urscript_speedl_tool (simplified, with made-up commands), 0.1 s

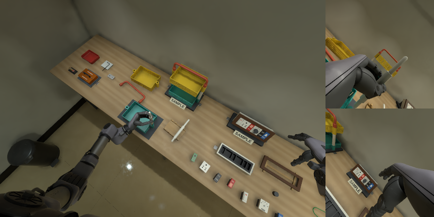R 565 612 76, 0 100 0, 34 0 94, 96, tips 15 -12 123, 26 105 124, 5 106 125, -16 106 122, -40 102 103. L -70 767 275, 100 2 0, 0 15 -99, 12, tips 15 -33 124, 22 -61 125, 5 -59 125, -12 -58 122, -30 -57 109. Base. Head 20 66. Camera 936, 0 91 41, 100 0 0

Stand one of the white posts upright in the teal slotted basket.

right: speedl(in_tool([0.000, 0.000, 0.000, 0.00, 0.00, 0.00]), a=5)
right: rq_move(0)
right: set_thumb([0.000, 0.000, 0.000])
right: set_index([0.000, 0.000, 0.000])
right: set_middle([0.000, 0.000, 0.000])
right: set_ring([0.000, 0.000, 0.000])
right: set_little([0.000, 0.000, 0.000])
left: speedl(in_tool([-0.006, -0.002, -0.001, 0.00, 0.00, 0.00]), a=5)
left: rq_move(255)
left: set_thumb([0.000, 0.000, 0.000])
left: set_index([0.000, 0.000, 0.000])
left: set_middle([0.000, 0.000, 0.000])
left: set_ring([0.000, 0.000, 0.000])
left: set_little([0.000, 0.000, 0.000])
set_base([0.000, 0.000, 0.00])
set_head([0.00, 0.00])
